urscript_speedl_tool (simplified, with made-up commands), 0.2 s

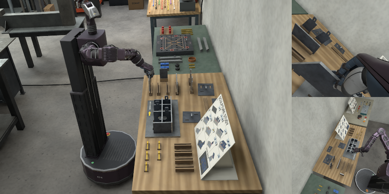R -47 1008 1753, 4 100 -4, 100 -4 -5, 0, tips 13 33 104, 20 45 105, 6 45 105, -8 33 51, -17 32 46. Base. Camera 1246, -4 56 83, 100 7 0

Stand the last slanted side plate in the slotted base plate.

speedl(in_tool([-0.254, 0.010, 0.069, -0.06, 0.14, 0.00]), a=5)
rq_move(255)
set_thumb([0.000, 0.000, 0.000])
set_index([0.000, 0.000, 0.000])
set_middle([0.000, 0.000, 0.000])
set_ring([0.000, 0.000, 0.000])
set_little([0.000, 0.000, 0.000])
set_base([0.000, 0.000, 0.00])
